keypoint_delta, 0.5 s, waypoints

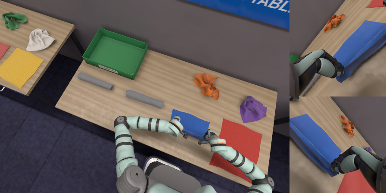R 385 1041 103, -7 98 -18, 38 19 91, 0, tips 13 30 106, 20 40 105, 6 40 106. L 193 1042 184, -7 98 -18, -38 -19 -90, 0, tips 13 -30 105, 20 -39 104, 5 -41 105. Base. Camera 1122, 0 94 34, 100 0 0

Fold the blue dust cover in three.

R509484523494495486494497486t501522492i496489495m498493497 L507482523494495486494497486t502481493i496509496m500506497 B500500500
